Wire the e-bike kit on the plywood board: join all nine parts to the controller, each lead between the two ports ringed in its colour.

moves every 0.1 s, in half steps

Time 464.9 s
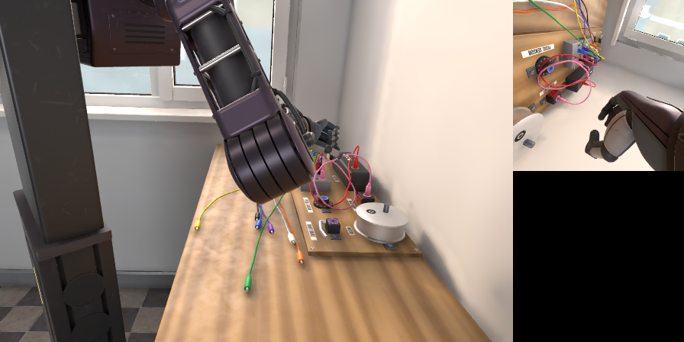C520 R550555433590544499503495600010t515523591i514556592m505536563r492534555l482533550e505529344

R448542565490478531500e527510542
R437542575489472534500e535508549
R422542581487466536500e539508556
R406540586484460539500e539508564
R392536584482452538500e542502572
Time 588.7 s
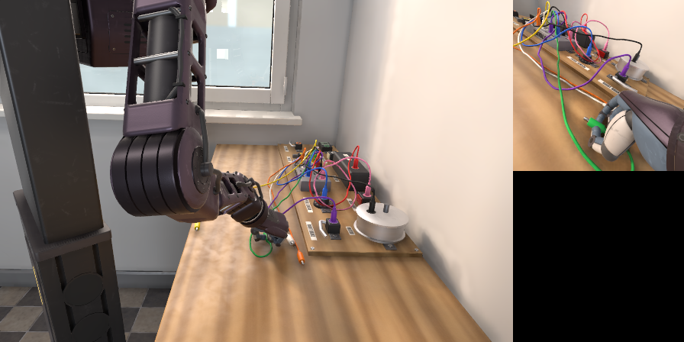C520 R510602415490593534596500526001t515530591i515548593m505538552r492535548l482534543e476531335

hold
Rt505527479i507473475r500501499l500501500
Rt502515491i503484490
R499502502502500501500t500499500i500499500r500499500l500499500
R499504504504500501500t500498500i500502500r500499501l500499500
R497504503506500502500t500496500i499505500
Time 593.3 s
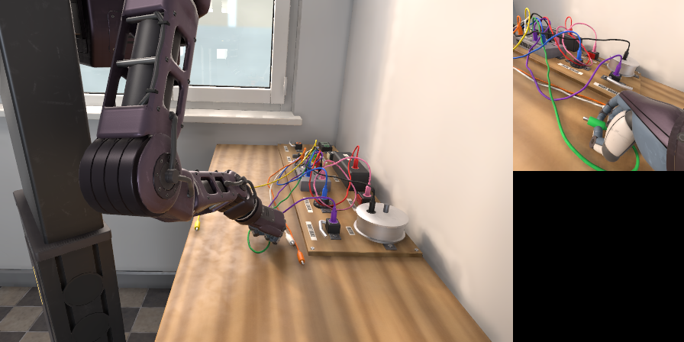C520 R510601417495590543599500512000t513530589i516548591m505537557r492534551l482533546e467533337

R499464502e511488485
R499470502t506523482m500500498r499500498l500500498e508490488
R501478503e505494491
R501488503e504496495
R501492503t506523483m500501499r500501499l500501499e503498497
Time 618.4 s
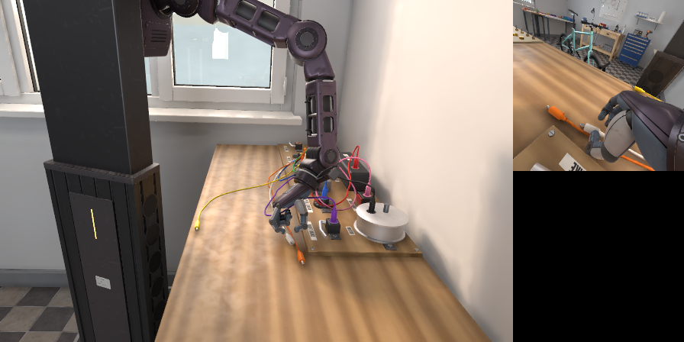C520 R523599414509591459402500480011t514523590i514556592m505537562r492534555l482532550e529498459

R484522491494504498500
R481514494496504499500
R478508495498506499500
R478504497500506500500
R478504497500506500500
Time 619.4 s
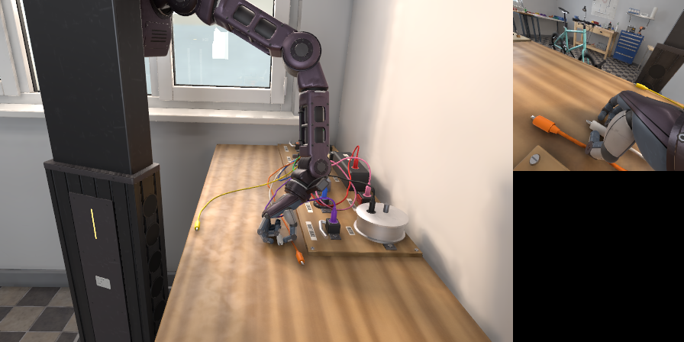C520 R516603412506590456401500487011t514522590i514556592m505537562r492534555l482532550e526503458

hold
R497500501
hold
Rt500501500
hold
R499500504500504500500t500505500i500495500
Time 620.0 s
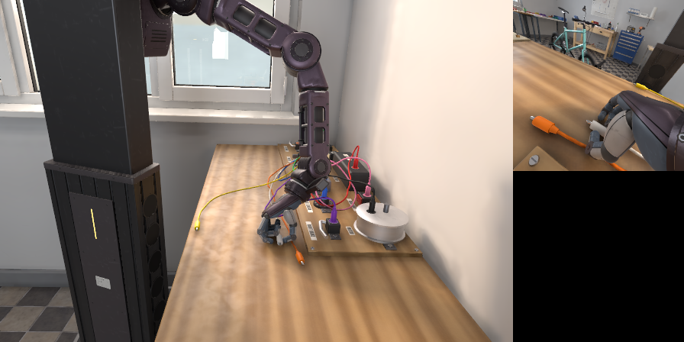C520 R516603412506590456401500487011t514522590i514556591m505537562r492534555l482532550e526503458

R500500506500510500500
R500500506500510500500
R498500506500506500500t500498500i501495500
R499500504i501495500
Ri501495500
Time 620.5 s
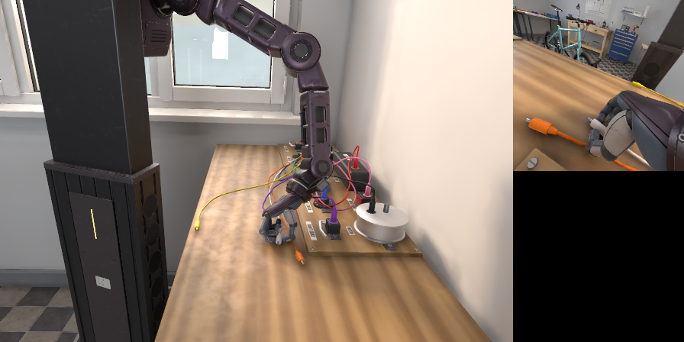C520 R516603412504590456400500492006t515524591i515549592m505537562r492534555l482532550e526504457

Rt499500500i500499500
Rt501512495i502490493m500500499r500500499l500501499
Rt502523488i504481485m500500497r500500497l501500498
Rt504529481i506477478
R497494501500498500500t503525485i505480484m500500497l501500498
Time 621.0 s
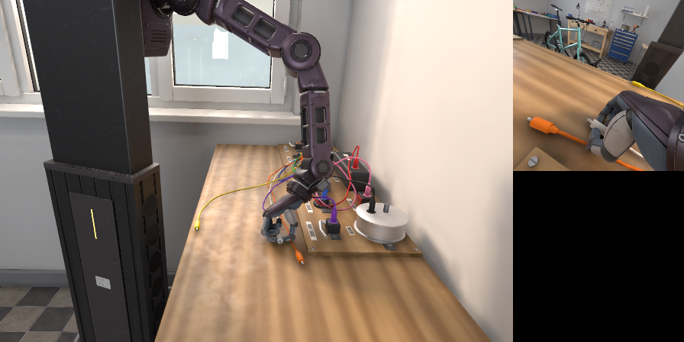C520 R516603412504590457400500492002t515527589i516545590m506537559r492534553l482533548e526504457

R494488498500494500500t502520489i504483488m500500497r500500498l501500498
R490480497498496499500r500500498
R481472500498504499500t503518490i504483488m500500497r500500498l500500498
R467466504500514500500t502514493i503486491r499500498l500500498
R447464509500522500500t502513494i503487492m500500498r499500498
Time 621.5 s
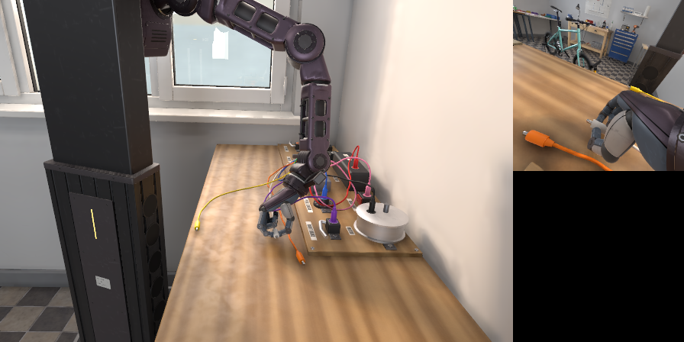C520 R513598412503590456400501494002t514527590i516546591m506537555r492534550l483533545e528498457

R434468511500526500500m500500498r500500498l500500498
R427474511500526500500m500500498r500501498l500501499
R434480509499524502500
R451486508499516502500
R471492506500510500500
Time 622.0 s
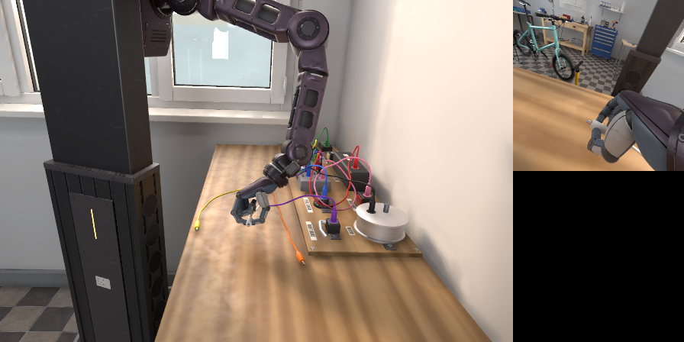C520 R498593414494590456401500513002t514527590i516546592m506537553r492535548l482534544e529492454

R486496504t502514493m500501499r500501499l500501499
R493498502500502500500
hold
hold
hold
hold
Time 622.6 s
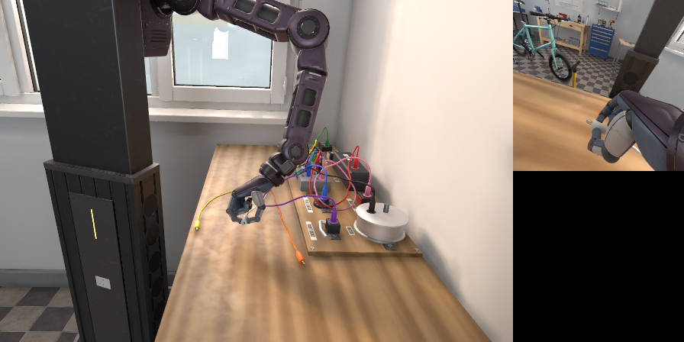C520 R496592414494590456401500515002t514527590i516546592m506538552r492536547l482535543e529492454

R494488513507502498500
R490474524516506497500
R482456543529510494500
R475442561538514491500t503515493i503485490
R469436580545518489500t504518491i504483488
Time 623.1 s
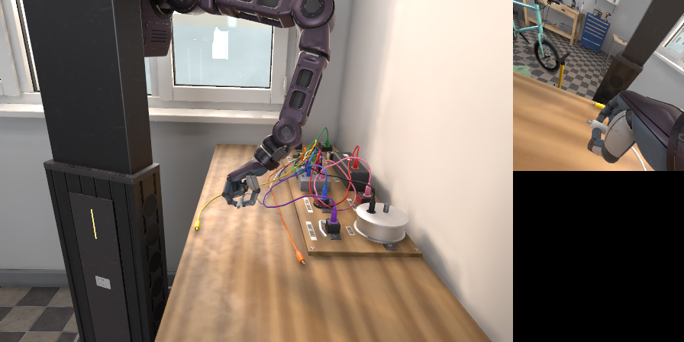C520 R492584423496597476402501522002t514527590i516546592m506538552r492536547l482535543e531482451

R464438596547520490500t504521488i505481485
R461446605547522490500t504523486i505479483
R461454611545524491500t505525483i506477480
R462464616543526490500t505527481i506476477
R461472618538526491500
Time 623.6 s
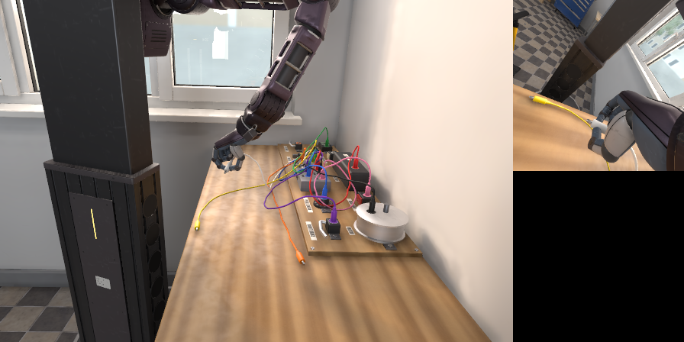C520 R484573450503599512408498540001t514528589i516546591m506538552r492536547l482535543e531470450

R462480620536526492500
R464484623533526494500
R469490625530526492500
R474494624525526493500
R480500626523528493500
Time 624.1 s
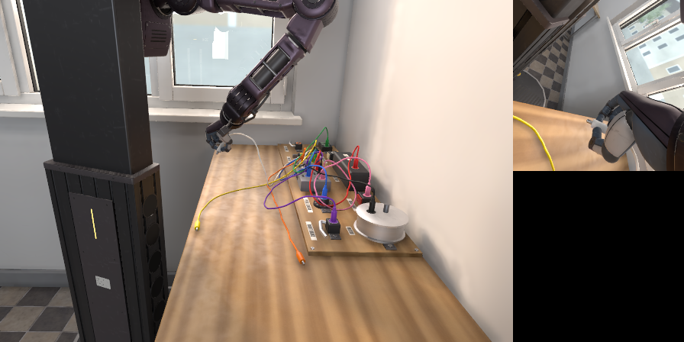C520 R477570480513593534419491558001t514529589i516546592m506538552r492536547l482535543e532476451

R483502627523528493500
R492506627522530490500
R500508628520532490500e496574541
R511510625516534488500e495572551
R522512624514534488500
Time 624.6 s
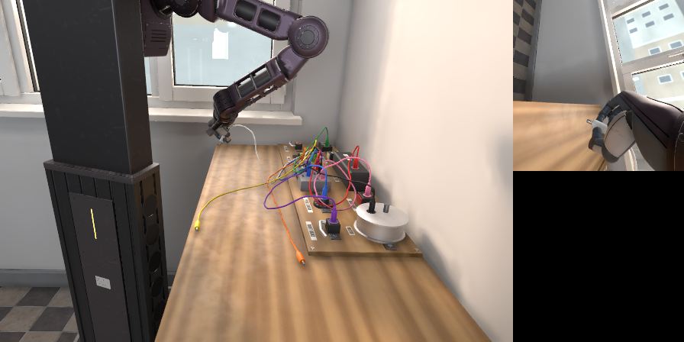C520 R477571511531585543435486575001t514529589i516546592m506538552r492536547l482535543e531493459

R536514620512534487500
R546514613511536485500
R561514605510538482500
R573512596506538481500
R588510586505536478500
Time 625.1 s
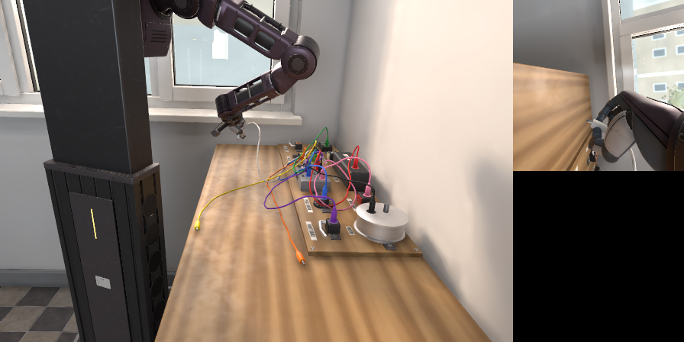C520 R492574536554576536459487590001t514529589i516546592m506538552r492536547l482535543e528505472

R596506576505536478500
R597504560502532480500
R590500547502528482500
R570498530500520485500
R547496519501514490500
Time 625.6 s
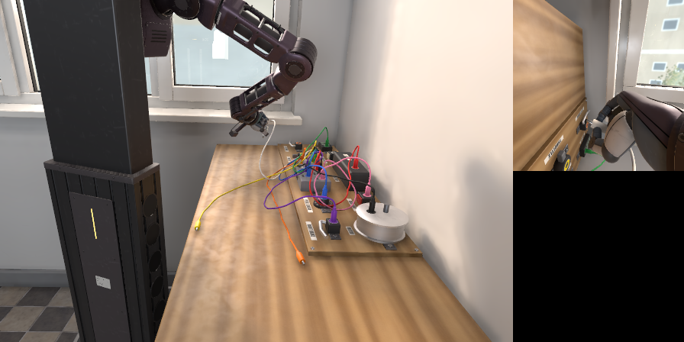C520 R513575548571567524478489597001t514529589i516547592m506538552r492536547l482535543e527507478

R522498509t506524483i506476478r500501499
R509498505499504497500t505521487i505479483m500500499l500501499
Rt504517491i504482487r500501498
Rt503512494i503486491
R498500499r499500500
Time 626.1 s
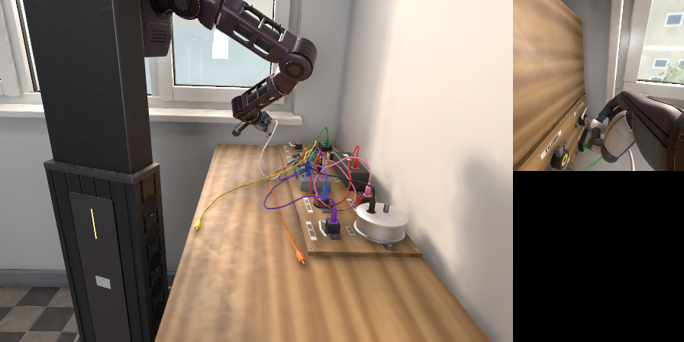C520 R516575549573565521481490598002t515527590i516546592m506538551r492537546l482536542e527507479

Rm500500501
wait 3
R498500499
hold
hold
R510498503501502498500
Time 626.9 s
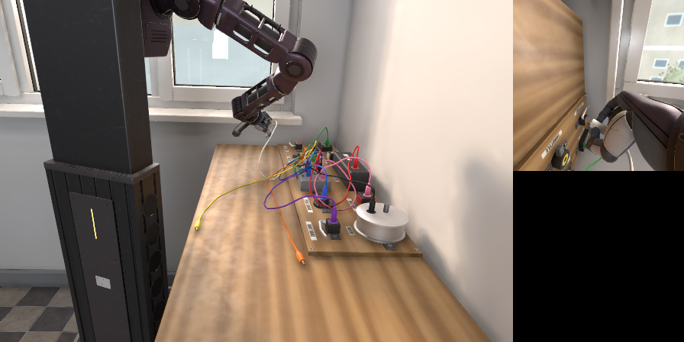C520 R516575549573565521481490598003t516527590i516546592m506538552r491536546l481536542e527507479

R527496506500506494500
R553490510499512489500
R574488513498516487500
R588486513498518485500t500514494l500500501
R593486512499520483500
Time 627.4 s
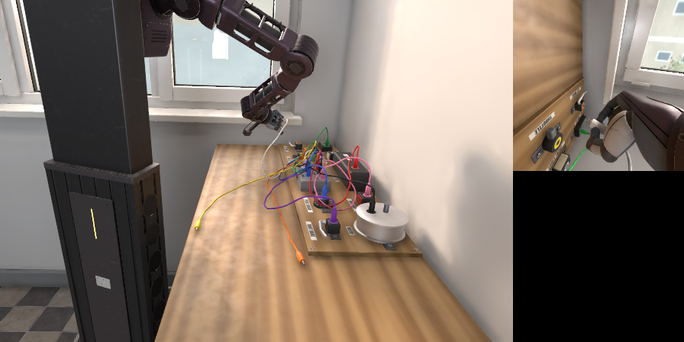C520 R530573551580559513490492599003t516527590i516546592m506538552r491536546l481536542e528505480

R591486510499520483500
R588490507498518485500t502515493i503485490
R584494501497516484500t502514494i503487491e502492513
R580498500498514485500
R571502499498512487500t502515492i503485489
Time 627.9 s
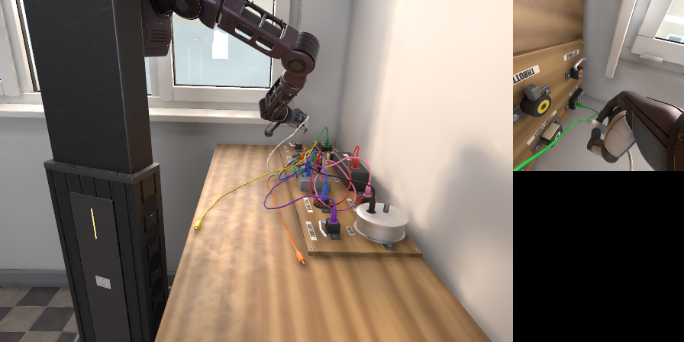C520 R552571552588548500503494600003t514527590i516546592m506538552r491536546l481536543e529503482

R566506497497512489500t503518491i504483487
R560508496497510489500
R558512495499510489500t502514494i503487491
R554512496499508491500
R549510497499508491500
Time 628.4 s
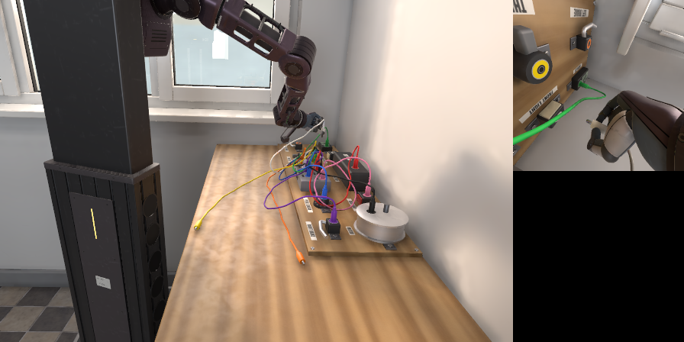C520 R568573551591540491512495599002t514527590i516546592m506538552r491536546l481536543e527506485

R537508497498506493500
R524504497499504496500
R509502499
R504500499
hold
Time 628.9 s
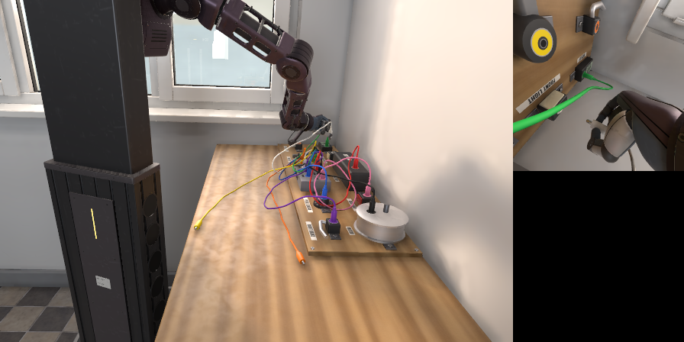C520 R574574550592537488514495599003t514527590i516546592m506538552r491536546l481536543e526508487

hold
hold
R501502503498500499500
R507506504
R514514509495500503500
R519518512492500504500
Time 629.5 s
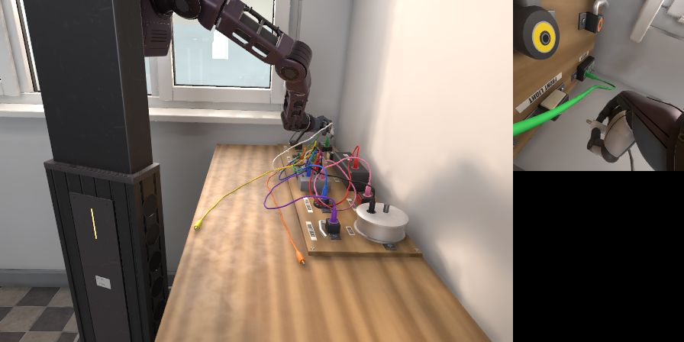C520 R575576551592537488514497599003t514527590i516546592m506538552r491536546l481536543e525508489

R521524513492502504500
R520524510494502505500
R510522507497500503500
R505518504
R500514500
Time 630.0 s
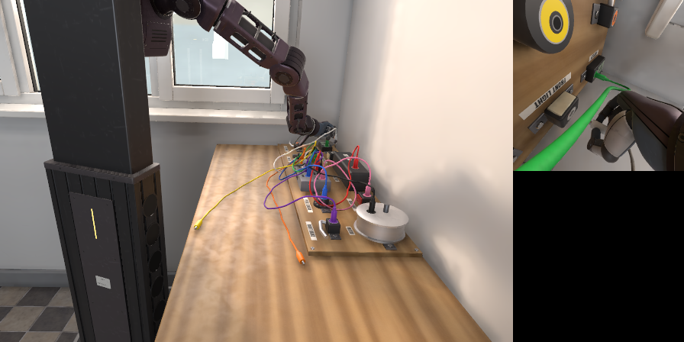C520 R579581553591539486515501599003t514527590i516546592m506538552r491536546l481536543e522512494

R498508499
R498504499
hold
hold
hold
R498502499
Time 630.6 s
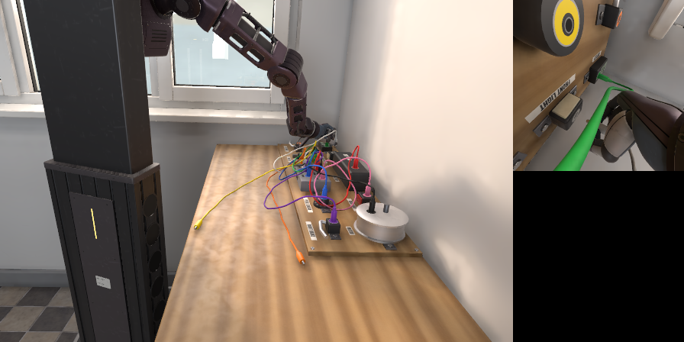C520 R580583553591539486515501599003t514527590i516546592m506538552r491536546l481536543e521513495

R498504499498500499500
R496510499
R496510499
R498510499
R498504499
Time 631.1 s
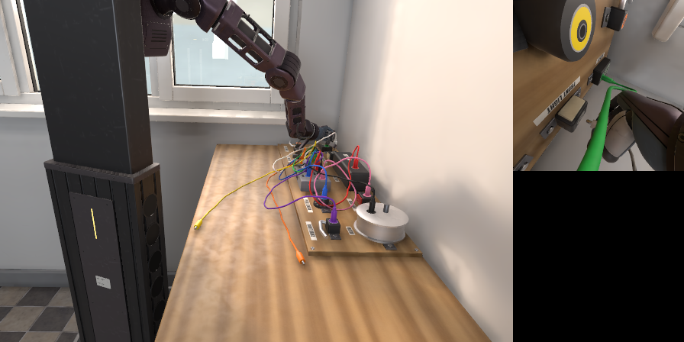C520 R580585553591539485515502599003t514527590i516546592m506538552r491536546l481536543e519515496

R498502499
R498502499
hold
hold
hold
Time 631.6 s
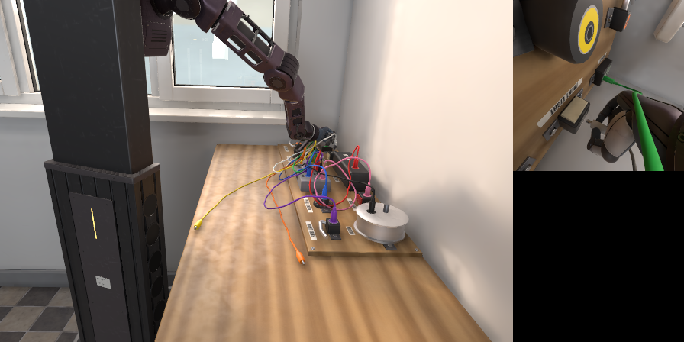C520 R580586553591539485515502599003t514527590i516546592m506538552r491536546l481536543e518516497

hold
hold
R499496497
hold
hold
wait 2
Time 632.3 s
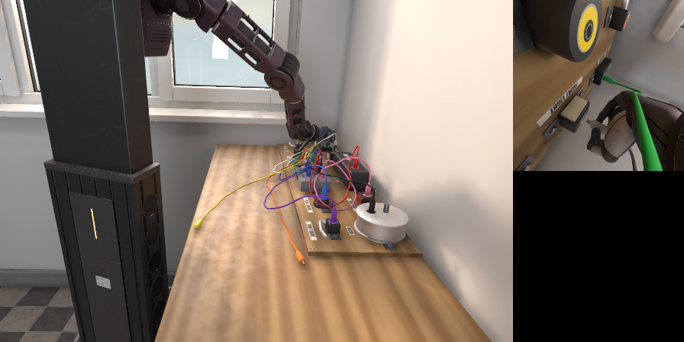C520 R580586553591539486515502599003t514527590i516546592m506538552r491536546l481536543e519516496

R496500499
R496504501501500503500
R496508501
R498510499
R498508499
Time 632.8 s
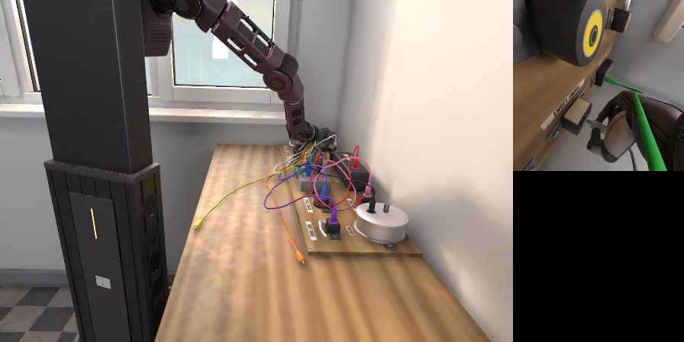C520 R580588553591540486515502599003t514527590i516546592m506538552r491536546l481536543e518517497

R498506499
Rt502516492i503485490
R498504499t503519490i504482488
Rt504522488i505480485
Rt505524486i505478482
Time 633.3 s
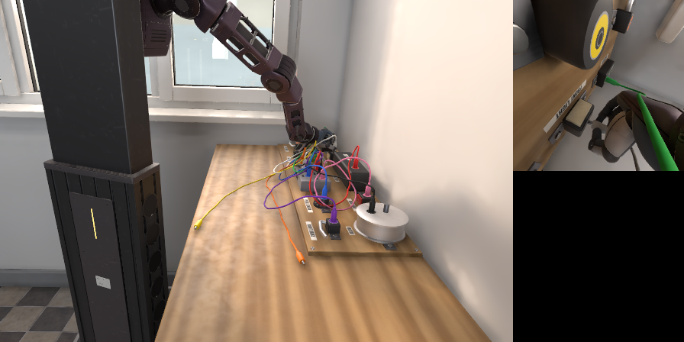C520 R580588553591540486515501599002t513528590i516546592m506538552r491536546l481536543e517518498

Rt506525483i506476478
Rt506527481i507475476
hold
R497502497503500499500i507474476
R497502497506500500500t507526481
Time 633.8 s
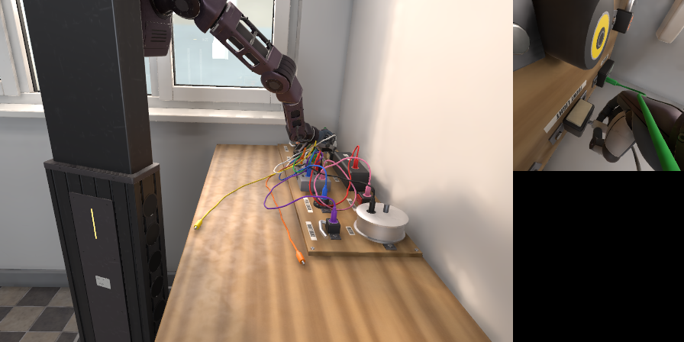C520 R580588553591540486515501599001t512529589i515547592m506538552r491536546l481536543e516518498

R497502497513500500500
R497504495516498501500
R495506494516498501500
R495510494513500500500
R495514496
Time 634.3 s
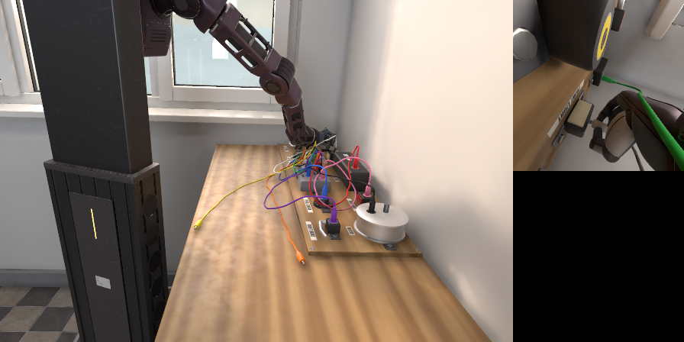C520 R580589553591541491515489598001t512530589i515547592m506538552r491536546l481536543e515519497

R495516496
R495518496502498501500
R495522496
R495524496t508524483i508472474
R495526496499500502500t507524482i507472475
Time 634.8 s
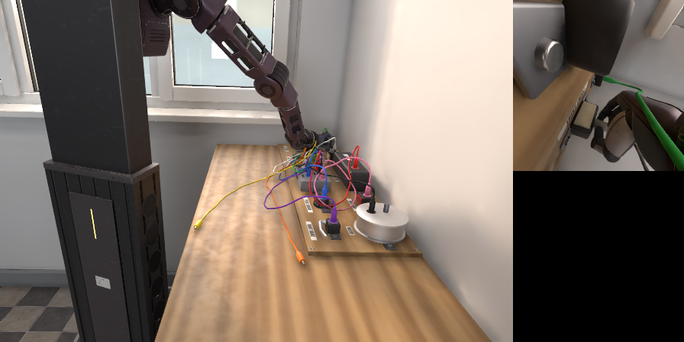C520 R580591552591541492515487598000t511531588i515549592m506538552r491536546l481536543e512522499

R495520496
hold
R496512499494498500500t509523484
R496504499489500496500
R497500501487500496500
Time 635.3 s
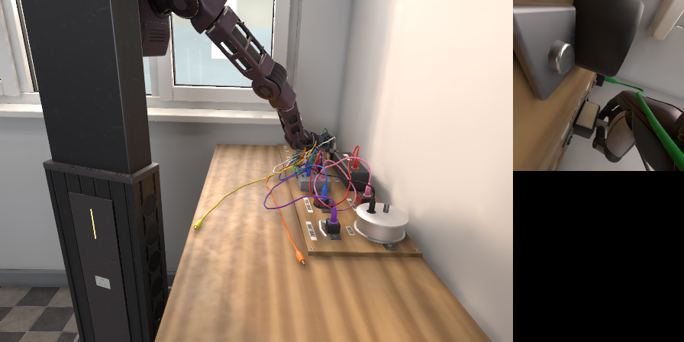C520 R579591552591540491515488598000t510532588i515550592m506538552r491536546l481536543e511523500

R497498501
R496498501
R496498501
hold
hold
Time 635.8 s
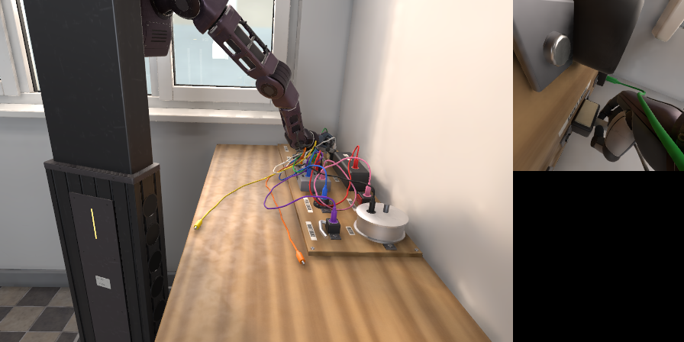C520 R580591552592538489515492599000t512532588i515550592m506538552r491536546l481536543e513522498

Rt505518489i505476483
R496498501t502507497i502490496
Rt500499500i500501500
Rt500497499i499503499
R494498500t500496500i499505499
R487498502t501493501i499506499m500499504r500499503l500500501
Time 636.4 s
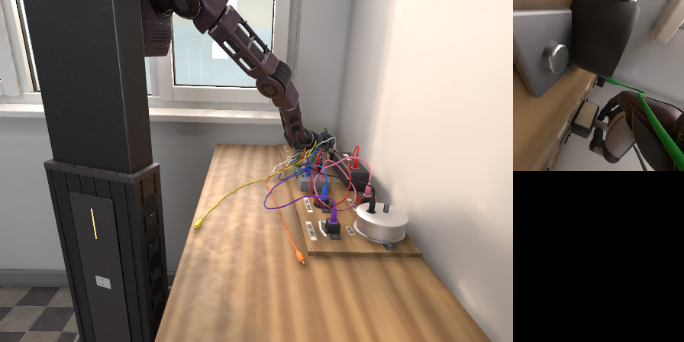C520 R579591552592539489515492599005t512528588i515554592m506538552r491536547l481536543e513521498

R474492502t502493502m500498506r501497504l501498503
R463484503t502496502i500502500m500499507r500499504l501498505
R453468504m500500506r500499503l501499503
R446450506i500499500
R446424504r500500502l500500501
